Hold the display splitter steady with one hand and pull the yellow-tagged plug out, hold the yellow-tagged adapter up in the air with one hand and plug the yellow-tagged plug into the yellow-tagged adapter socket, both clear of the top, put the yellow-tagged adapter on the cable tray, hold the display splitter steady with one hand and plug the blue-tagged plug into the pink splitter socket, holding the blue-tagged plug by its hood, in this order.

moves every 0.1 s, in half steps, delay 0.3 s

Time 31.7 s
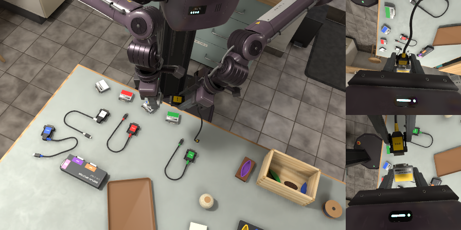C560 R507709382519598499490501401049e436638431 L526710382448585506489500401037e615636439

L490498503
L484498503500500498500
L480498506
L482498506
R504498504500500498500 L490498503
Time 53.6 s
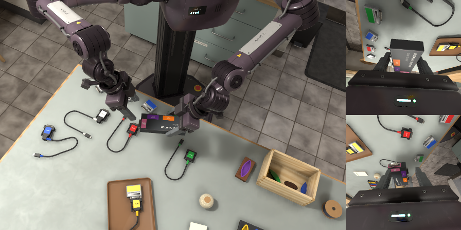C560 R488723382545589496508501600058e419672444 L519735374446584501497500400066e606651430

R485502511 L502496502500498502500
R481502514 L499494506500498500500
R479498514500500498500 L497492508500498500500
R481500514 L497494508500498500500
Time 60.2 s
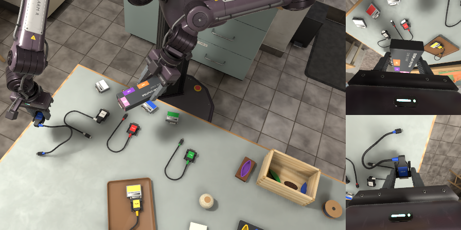C560 R412739381501600501402501519038e429636448 L499715393455585472554500416066e600639435

R579452487500532500500
R599472481500542500500
R614486477500548498500
R620494475502550498500
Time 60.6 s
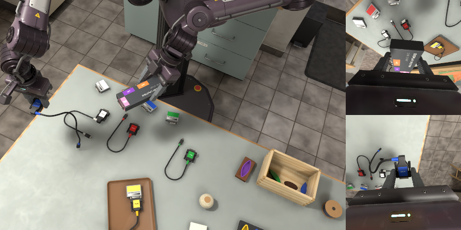C560 R419719379501600501404501529038e434627451 L499715393455585472554500416066e600639435

R618492475500550498500
R609494480500546498500
R597494485500540498500
R580494497500530500500
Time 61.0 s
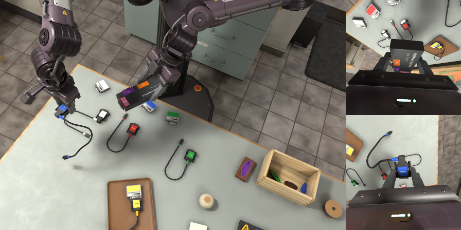C560 R442715374501600501420500560038e436627447 L499715393456585472555500416066e600639435

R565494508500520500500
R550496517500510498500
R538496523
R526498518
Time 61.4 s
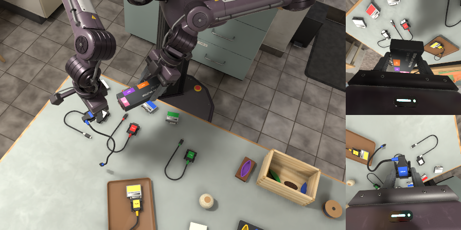C560 R465714370501600501443500582038e440627440 L499715393455585472555500416066e600639435

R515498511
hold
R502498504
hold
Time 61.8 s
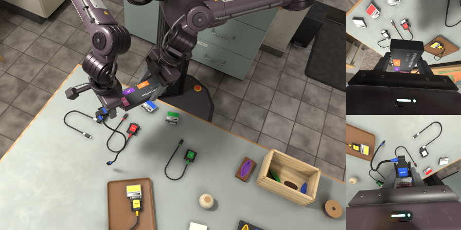C560 R472714373502600501445500583038e439628440 L499715393455585471554500416066e600639435

hold
hold
hold
hold
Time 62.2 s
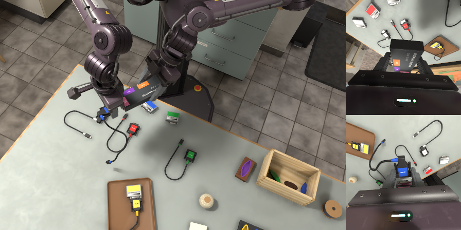C560 R473714373503600501445500583038e439628440 L499715393455585472554500416066e600639435

hold
hold
R505498506502502496500
R509500507505502491500
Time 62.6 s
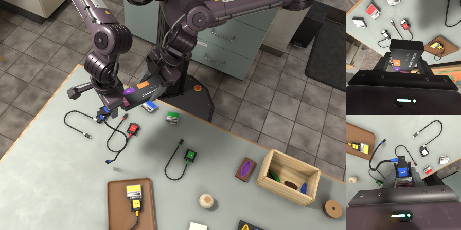C560 R473714374503600501445500583038e439628440 L499715393455585472555500416066e600639435

R511500509509502487500
R513502511509502485500
R513500511507502489500
R511498511 L500496502
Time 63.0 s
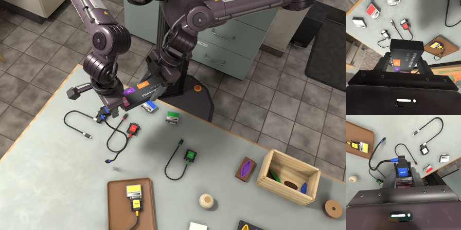C560 R474714374506600503445501584038e439628440 L499715393455585472555500416066e600639435

R513498511500500498500 L498496502498500502500
R513498511500500498500 L498496500
R513498511502500498500 L494496499
R515498513504500496500 L489496495
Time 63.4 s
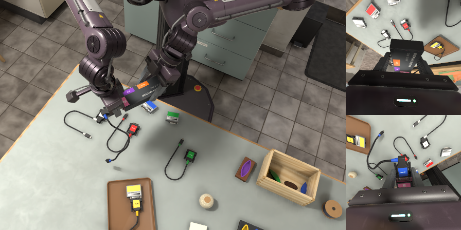C560 R476715375513599508447500585038e437630439 L499715393456585472554501416066e600639435

R517498514 L489496495496502504500
R517496514 L489496495
hold
R511496509 L494494499
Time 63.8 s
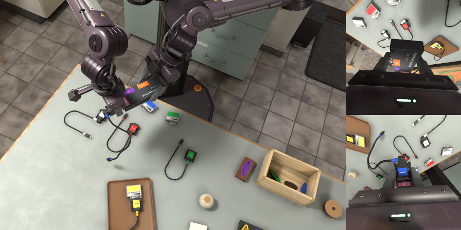C560 R477715376514599508448501585038e437630439 L499715393456585471555500416066e600639435

R507498505502498498500 L498496502498500502500
R500498502500498500500 L500496504500498500500
R496498500 L503496506
R496498500 L507498505
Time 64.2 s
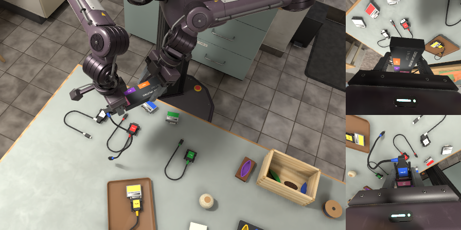C560 R478714377514599508447501585038e437630440 L499715393455585471554500416066e600639435

hold
hold
hold
hold
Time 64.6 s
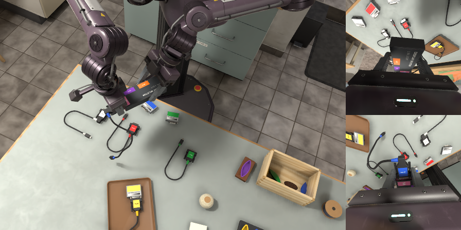C560 R478715377514599509447500584038e437630439 L498715393455585471555500416066e600639435

hold
R496498500498500502540
R496498500498500502540
R496498500498500502540
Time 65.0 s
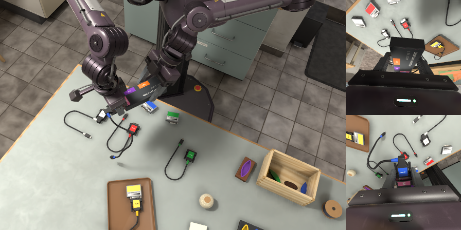C560 R478715377514599509447500585038e437630439 L498715393455584471555500416066e600639435

R498498500498500502540
R500498502498500502535 L502494504
hold
hold
hold
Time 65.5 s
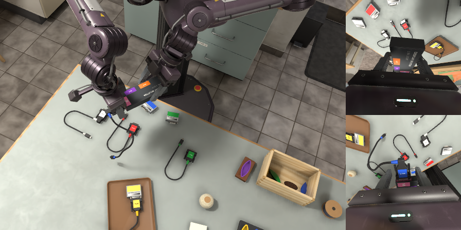C560 R477715376514599508447501585068e437630439 L499715393456585471555500416066e600639435

hold
hold
R507498505500500498500
R511498511502500496500
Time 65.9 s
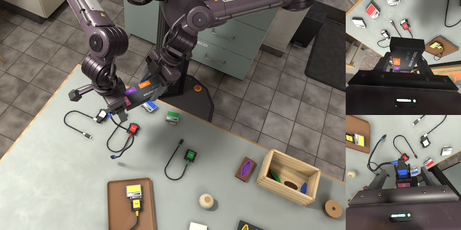C560 R477715376513599508447501585089e437630440 L499715393456585471555500416066e600639435

R520496522505500493500
R533496533509500489500
R540498536509498485500
R540498536509498485500
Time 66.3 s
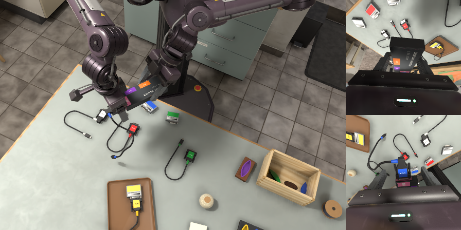C560 R478715377515599508447501585089e436631440 L499715393456585471555500416066e600639435

R531498531509498489460
R520498520505500493460
R511498511502500496460
hold
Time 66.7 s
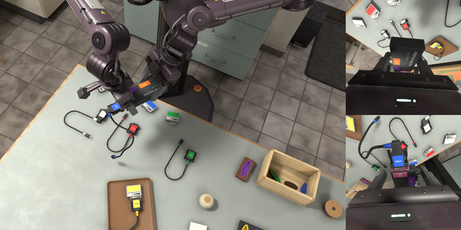C560 R486714384524596515446501584089e434634441 L499715393456585471555500416066e600639435

R500498504500500500460
R500498504500500500460
R500498502500500500490
R500498502500500500490
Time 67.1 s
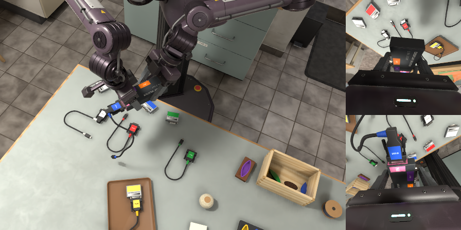C560 R488714386527595517446500584070e433635441 L499715393456585471555500416066e600639435

R500498502500500500490
hold
hold
hold
hold
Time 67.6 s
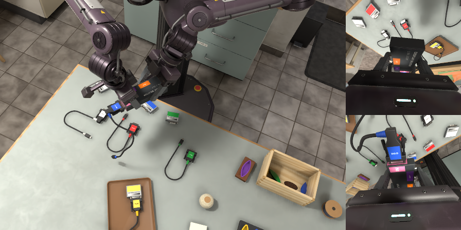C560 R488715386528594518445500584066e433635441 L499715393456585471555500417066e600639435

L502498504500500500518
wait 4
L502498504
R502496504 L507490507
L513476511
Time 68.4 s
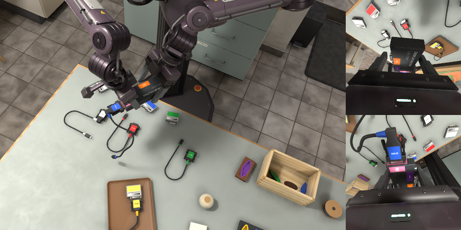C560 R488715386527595517446500584066e433635441 L499715393456585471555500417084e600639435

R502496504500502500500 L524454518e524476516
R498496502 L537432527e536464525
R487496493500508500500 L539428529e539466527
R470496481500520500500 L530446521
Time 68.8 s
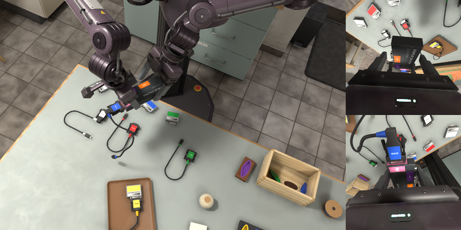C560 R488715386527595517446500584066e433635441 L501711394456585471555500417084e602638435

R448498465500532500500e499496508 L515470513
R427498449500544500500e497496510
R412496438498552500500
R405498432498556500500
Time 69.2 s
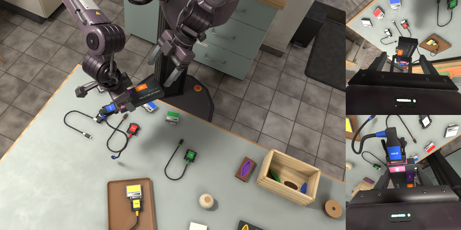C560 R483715383529595515455500589066e432636441 L508698399456585471555500417084e610631441

R401498431500560500500 L502498504
R399498433500562502500
R406502436498556502500
R418512443498550500500
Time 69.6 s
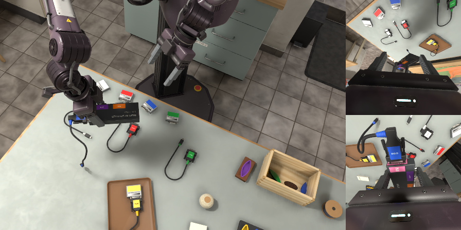C560 R463715368532595502494500600066e430638443 L508698399456585471555500416084e610630441

R436532456498540500500 L502498504
R455558470498526502500
R476584484500514500500
R493604495500506500500
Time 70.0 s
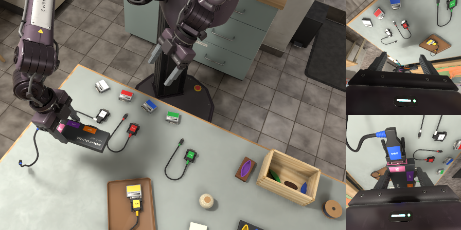C560 R442719353530595488537500593066e429643438 L508698399456585471555500417084e611630441

R500614502498502500500
R504612504
R505600506
R505582506
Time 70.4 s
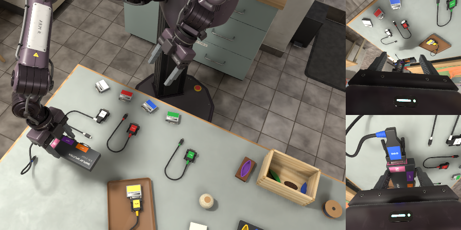C560 R438738351528595487543500590066e428649435 L508698399456585471555500417084e611630441

R504562504
R504548504
R504534504
R502524504
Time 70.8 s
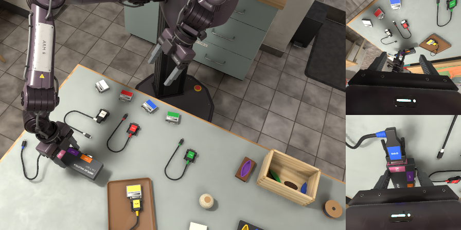C560 R438759351528595486543500590066e428657431 L508698399456585471555500417084e611630441

R502512502
R502502504
hold
hold
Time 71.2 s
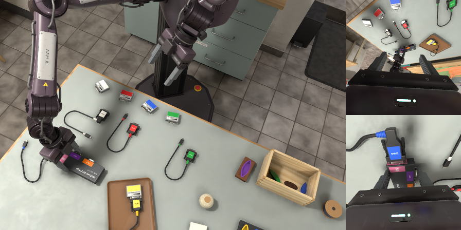C560 R438768351528595486543500590066e429661428 L508698399456585471555500417084e611630441

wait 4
R502494504500500500522
hold
hold
hold
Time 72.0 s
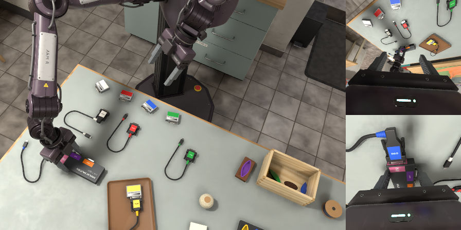C560 R438768351528595486543500590066e429661428 L508698399456585471555500417084e611630441

R500496504
hold
R500488504
R500472504
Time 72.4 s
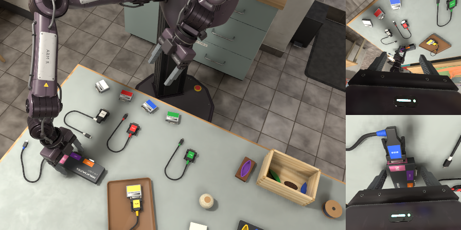C560 R439767351528595486543500590088e429661428 L508698399456585471555500416084e611630441

R500442504
R502410504
R502396504
R500402504
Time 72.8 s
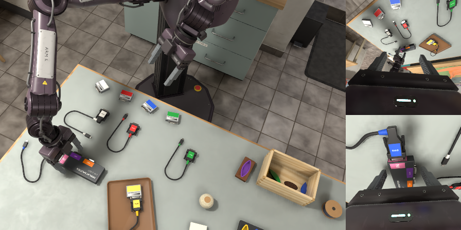C560 R438764351528595486543500590088e429660429 L508698399456585471555500416084e611630441

R500426504
R500460504
R500484504
hold
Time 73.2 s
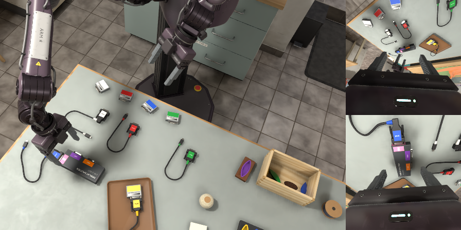C560 R438742351528595486543501590088e427652435 L508698399456585471555500416084e611630441

hold
hold
hold
hold
